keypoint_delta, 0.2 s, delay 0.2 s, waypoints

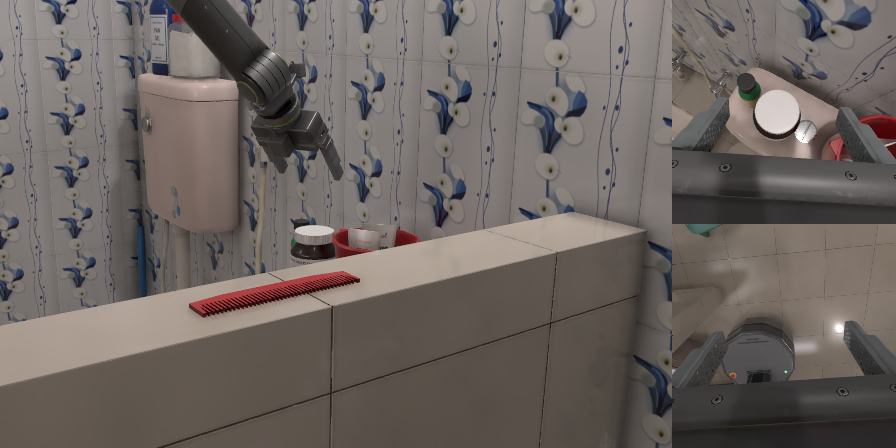R -532 166 75, 0 100 0, -82 0 -58, 110. L -43 242 1283, 31 77 56, 87 0 -49, 100. Camera 1244, 0 26 97, 100 -1 0

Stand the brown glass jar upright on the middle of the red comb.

R500544499500501500500501500 L500544500501500499501499499
